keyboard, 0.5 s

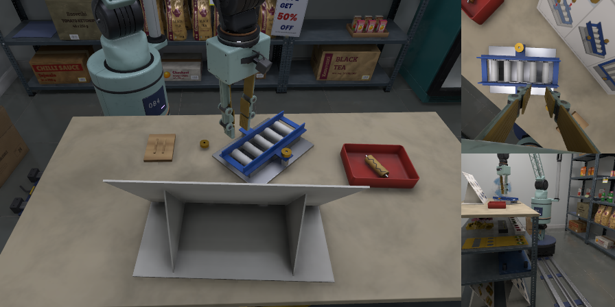R 21 535 641, 1 100 0, -78 1 -62, 40. Base. Camera 1495, 0 71 70, 100 -1 0

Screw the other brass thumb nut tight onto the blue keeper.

> a63 f3 w21 q38
